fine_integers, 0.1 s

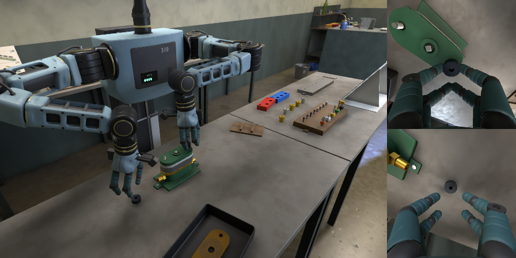R 315 -281 66, -9 -6 -99, 57 -82 0, 37, tips 19 -27 131, 19 27 131, -19 27 131, -19 -27 131. L 339 -38 116, 9 8 -99, -63 78 1, 21, tips 18 18 131, 19 -19 131, -19 -4 126, -19 6 126. Base. Camera 834 -503 554, -63 60 -49, 70 72 -2
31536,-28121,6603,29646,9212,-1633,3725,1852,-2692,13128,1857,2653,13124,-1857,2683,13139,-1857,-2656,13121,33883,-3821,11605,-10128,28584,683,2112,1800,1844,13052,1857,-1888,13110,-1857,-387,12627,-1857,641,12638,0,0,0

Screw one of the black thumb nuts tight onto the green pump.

31514,-28169,6600,29649,9212,-1630,3728,1853,-2714,13132,1857,2690,13130,-1857,2720,13145,-1857,-2693,13127,34229,-4651,11751,-3310,30149,216,657,1800,1244,12852,1857,-888,12810,-1857,113,12427,-1857,141,12438,3,-1,-1
